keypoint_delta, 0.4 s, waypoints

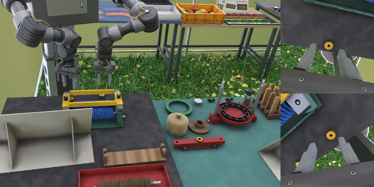R -323 839 1350, 0 100 0, -97 0 24, 46. L -141 838 1400, 0 100 0, -99 0 -14, 46. Base. Camera 957, 4 54 84, 100 -7 0

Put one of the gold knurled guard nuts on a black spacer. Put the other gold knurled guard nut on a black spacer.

R498567521497500494502500508 L485568526501500499500500503 B500500500
